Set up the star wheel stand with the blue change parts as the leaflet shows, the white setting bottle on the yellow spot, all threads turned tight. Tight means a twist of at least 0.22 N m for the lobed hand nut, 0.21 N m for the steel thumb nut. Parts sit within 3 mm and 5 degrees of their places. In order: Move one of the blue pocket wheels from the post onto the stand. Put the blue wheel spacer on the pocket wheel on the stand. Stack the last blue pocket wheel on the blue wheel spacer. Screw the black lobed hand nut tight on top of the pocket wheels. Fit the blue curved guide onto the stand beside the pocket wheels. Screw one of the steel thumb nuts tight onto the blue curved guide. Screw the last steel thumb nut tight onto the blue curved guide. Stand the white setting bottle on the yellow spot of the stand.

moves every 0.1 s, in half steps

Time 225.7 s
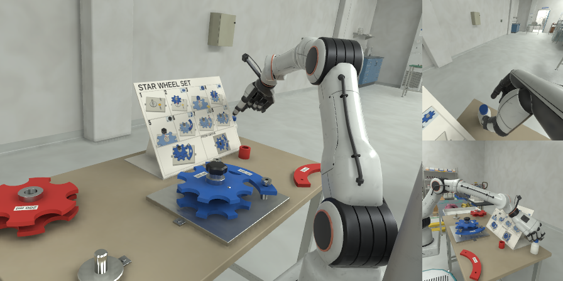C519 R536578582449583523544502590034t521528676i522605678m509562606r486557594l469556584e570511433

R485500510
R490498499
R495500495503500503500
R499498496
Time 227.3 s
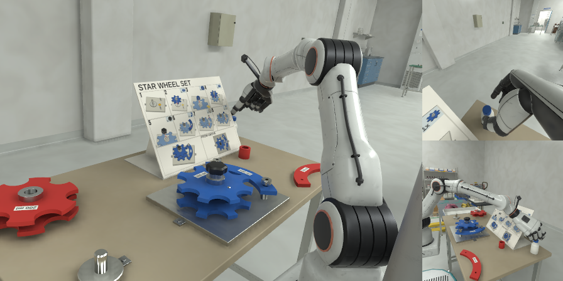C519 R534578582448582524543500590034t521528676i522605678m509562606r486557594l469556584e570512434

R498504499t500505500i500495500
R498512501
R495520503i500495500
R493526504t500503501i500495500
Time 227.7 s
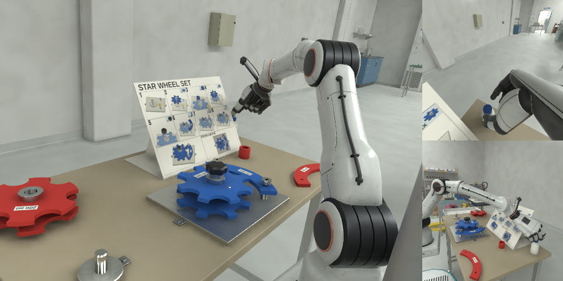C519 R534581583448582524543500590027t522533676i522600678m509562606r486557594l469556584e569513435

R491528502i500495500
R494522500t500504500i500495500
R496516499t500505500i500495500
R496510499t500505500i500495500
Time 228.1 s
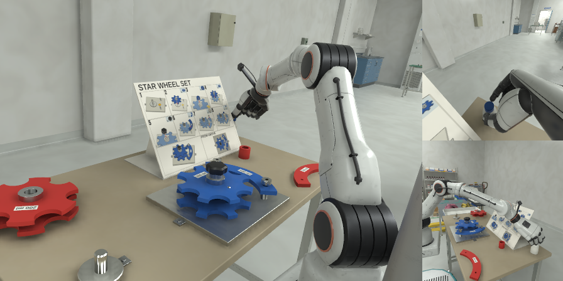C519 R532586584448582524543500591019t522537677i522594678m509562606r486557594l469556584e569514437

R498504499t500505500i500495500
Rt499505500i499499500
Rt499505500
Rt500501499i500497499
